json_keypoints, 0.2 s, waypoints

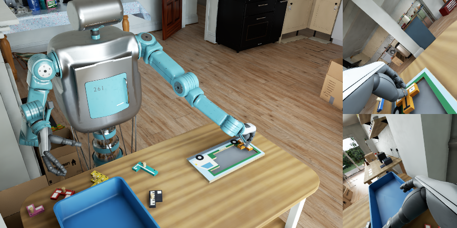R 465 -283 1023, 53 67 -52, 66 -71 -23, 96, tips 15 -12 123, 21 106 124, 4 106 125. L 584 475 843, -15 24 -96, 11 -96 -26, 4, tips 16 -37 125, 21 -53 125, 4 -59 125. Base. Camera 1310 -431 1706, -70 47 -54, 55 83 0
{"right": {"points": [400.8, -362.6, 1085.5, 426.2, -241.5, 1036.0, 503.3, -324.0, 1009.5], "thumb": [15.0, -12.0, 123.1], "index": [21.2, 105.6, 124.3], "middle": [4.0, 106.3, 125.3]}, "left": {"points": [601.6, 445.8, 958.5, 585.4, 463.6, 840.3, 582.8, 486.6, 846.6], "thumb": [15.7, -36.8, 124.6], "index": [21.0, -52.7, 125.2], "middle": [4.4, -58.9, 125.3]}, "base": [0.0, 0.0, 0.000]}

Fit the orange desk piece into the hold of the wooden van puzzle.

{"right": {"points": [400.9, -362.5, 1085.6, 426.2, -241.4, 1036.1, 503.4, -323.9, 1009.6]}, "left": {"points": [599.6, 446.5, 955.5, 583.1, 466.3, 837.8, 580.9, 485.5, 843.1], "thumb": [14.1, -39.7, 124.0], "index": [21.0, -51.7, 124.2], "middle": [3.8, -55.2, 123.4]}}
